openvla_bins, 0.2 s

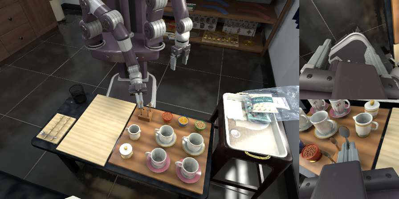R -49 38 954, 18 94 -30, -98 15 -12, 5. L 165 -198 1006, 1 69 73, -80 44 -41, 78. Base. Camera 822, -1 -69 -73

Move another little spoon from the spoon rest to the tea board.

128 131 130 129 128 128 0 128 128 128 128 128 128 212 128 128 128
